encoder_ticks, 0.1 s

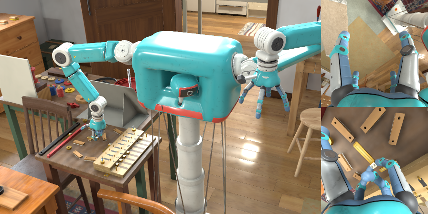R joints 34 88 -122 123 3 -43 7, 66 -503 64, 0 -19 -98, -2 98 -19, 67, tips 0 -97 106, 11 0 123, 0 -17 79, -12 0 123. L joints 14 123 14 123 -48 94 -51, 269 379 559, 0 0 -100, 1 -100 0, 126, tips 0 73 123, 73 0 123, 0 -73 123, -73 0 123. Torso joints 632. Base. Camera 1318 573 1162, -76 -41 -50, -45 89 -6
2435,3044,657,3446,2082,1559,2131,67,0,-97,106,11,0,123,0,-17,79,-12,0,123,2203,3445,2210,3444,1504,3113,1467,126,0,73,123,73,0,123,0,-73,123,-73,0,123,632,0,0,2048

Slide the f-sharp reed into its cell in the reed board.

2481,3082,653,3540,2132,1493,2084,67,0,-98,105,-5,0,114,0,-17,79,4,0,115,2199,3447,2211,3443,1505,3111,1465,126,0,73,123,73,0,123,0,-73,123,-73,0,123,632,0,0,2048
